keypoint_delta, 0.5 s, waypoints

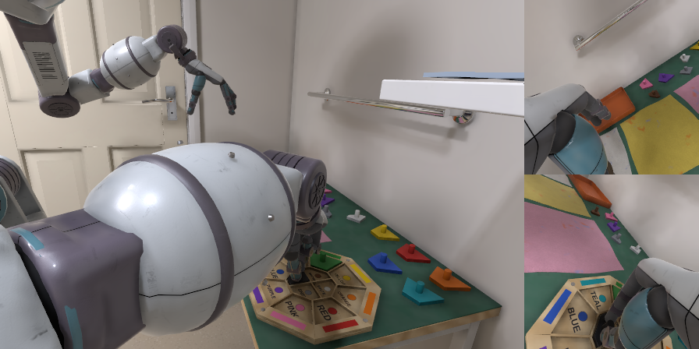R 85 352 493, 2 100 3, 51 -4 86, 0, tips 22 42 153, 25 70 155, 9 55 79. L -172 113 1043, 0 100 0, -96 0 -29, 119, tips 21 14 152, 30 -130 154, 6 -130 154. Base. Camera 1128, 1 31 95, 100 -3 0

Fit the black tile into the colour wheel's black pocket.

R500501500494500489506499509t500490500i498511499m500499503 L500499500 B500500500
